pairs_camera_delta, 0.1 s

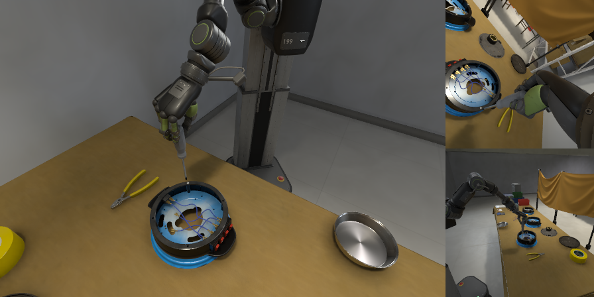R -107 -35 516, -15 69 71, -61 50 -61, 18, tips 19 32 113, 25 65 113, 9 66 114, -12 41 61, -26 46 51. Camera 579, 2 -75 -66

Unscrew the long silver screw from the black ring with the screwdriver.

position x=+0 y=+1 z=-1 rotation rx=-0.9 ry=+22.0 rz=+19.6 grip=-15 thumb thumb_x=+4 thumb_y=+38 thumb_z=-21 index index_x=-2 index_y=-19 index_z=-6 middle middle_x=-3 middle_y=-19 middle_z=-8 ring ring_x=+0 ring_y=+0 ring_z=+0 little little_x=+0 little_y=+0 little_z=+0
